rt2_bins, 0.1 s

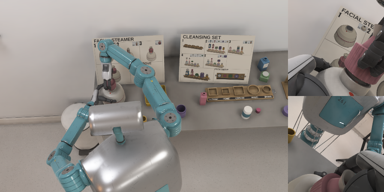R 562 -158 167, 0 0 -100, -78 63 0, 52, tips 14 12 124, 21 79 125, 4 78 125. L 562 -147 81, -8 -94 -34, -100 9 -1, 96, tips 16 20 119, 22 -113 119, 5 -115 121. Base. Camera -472 162 1604, 49 -25 -83, -52 -85 -5

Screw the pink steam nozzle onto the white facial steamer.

0 128 128 127 128 128 128 156 128 128 128 128 128 128 128 128 128 128 128 128 128 128 128 0 128 128 128 128 128 128 128 128 128 128 128 128
